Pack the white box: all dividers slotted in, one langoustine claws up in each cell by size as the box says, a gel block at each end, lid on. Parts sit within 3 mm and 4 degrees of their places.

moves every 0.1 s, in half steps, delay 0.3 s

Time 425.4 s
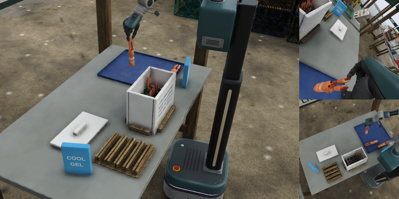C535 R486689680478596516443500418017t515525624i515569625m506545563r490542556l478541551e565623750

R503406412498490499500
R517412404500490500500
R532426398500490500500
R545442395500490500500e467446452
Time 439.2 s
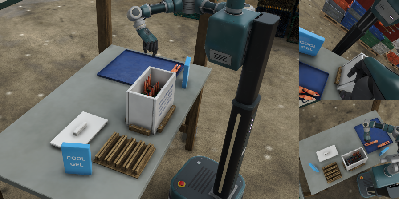C535 R512710654500600498585499448022t515521624i515573625m506543574r490540566l479539560e564648687

R500622496
R502612497
R501584498
R501554498
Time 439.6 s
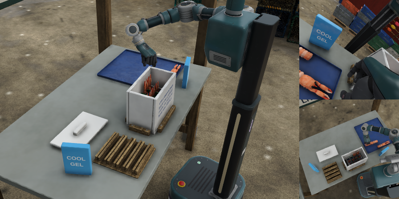C535 R512733655500600500587499451022t515521624i515573625m506543574r490540566l479539560e561660681

R499524497
hold
R501500498
hold
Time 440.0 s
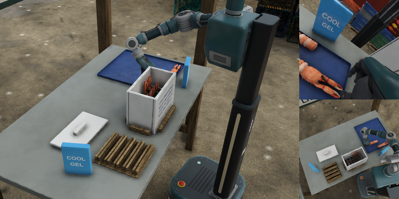C535 R512749655500600500587500451022t515521624i515573625m506543574r490540566l479539560e560668677

hold
R496506500
R488518500
R486532501500502500500e478514462
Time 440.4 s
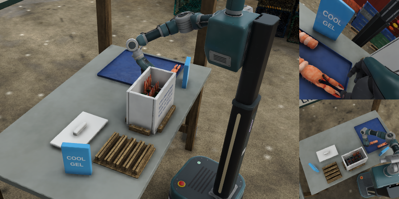C535 R512749655500600500587500451022t515521624i515573625m506543574r490540566l479539560e560668677

R487540499
R491538500
R498530499
R501514498
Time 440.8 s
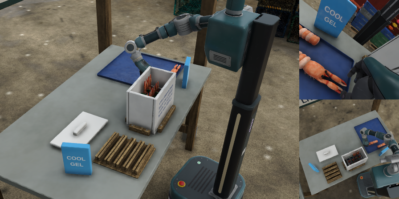C535 R509754656500600500587500450022t515521624i515573625m506543574r490540566l479539560e557670671

hold
hold
hold
hold
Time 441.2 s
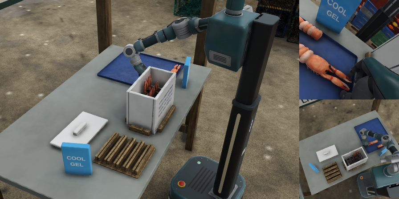C535 R509758656500600500587500450022t515521624i515573625m506543574r490540566l479539560e556673667

R501500498
Rt500504500i500496500
hold
Ri500496500
Rt500499500i500499500
Rt500504499i500495499m500500499r500500499l500500499
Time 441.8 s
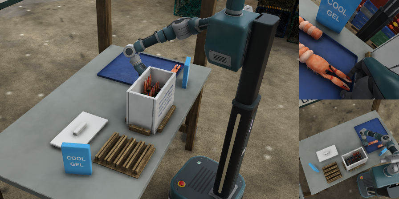C535 R509759656500600500587500450019t515523624i515571625m506543574r490540566l479539560e556673667

Rt500509498i501491498m500500497r500500497l501500497
R503476499
R505436503504500497500t501509498i501491498m500500497r500500497l501500497
R510396515506500497500m500500497r500500497l501500497e515440559
R518378529506500497500m500500497e522428567
R527376545506500497500m500500497r500500497l500500498e531426568
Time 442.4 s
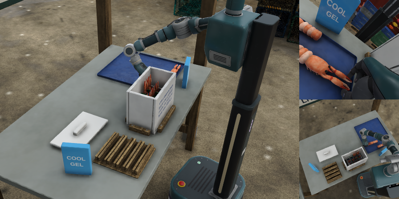C535 R509754656500600501587500450016t515525624i515569625m507544571r490540563l479539557e557670671

R536382559507500495500e537430562
R541400566507500495500m500500497r500501497l500501498
R542424569507500495500
R538450563m500500497r500501498l500501498
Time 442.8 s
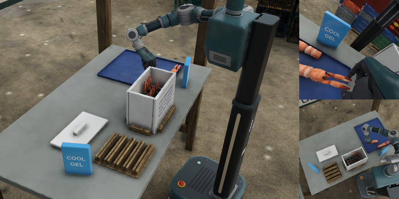C535 R514730665502600506587501450016t515525623i515569625m507544567r490540559l479539554e564655685

R532472550
R523486533501500498500
R511492518m500501499r500501499l500501499
R505484507498500499500
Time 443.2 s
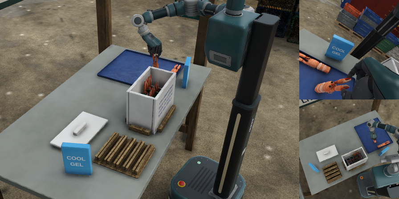C535 R522718678504600509587500450016t515525624i515569625m507544564r490541557l479540552e572649693

R506468506494500503500e515482511
R513450514482500511500r499501499l500501500e535476524
R519438524472502517500e555476533
R523420524465508522500e568480538
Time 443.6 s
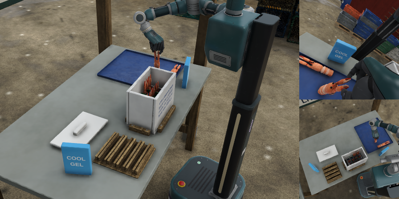C535 R523715681504600507587500450017t515525624i515569625m507545563r490542556l478541551e575647695

R522394514461516524500e574476536
R514390487468524521500e569472529
R501404453484534512500
R491422422496542503500
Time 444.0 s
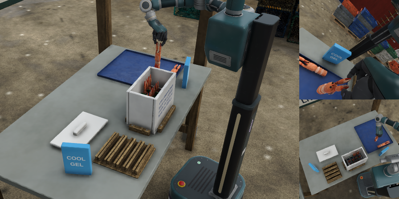C535 R527696685487597482583500444017t516525624i515569625m507545563r490543556l478542551e588642703

R484422409500546500500
R486422405498548499500
R487422404498550499500e519466504
R488426399500552500500e513458501
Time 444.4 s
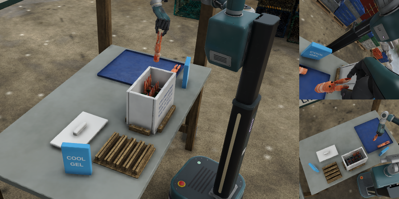C535 R525682673479596483566501425017t516525624i515569625m507545563r490543556l478542551e595636706

R483432394500554500500t499508499e504460497
R482442389500554500500e498460495
R480452384499554502500e490456490
R480466379500552500500e479452484
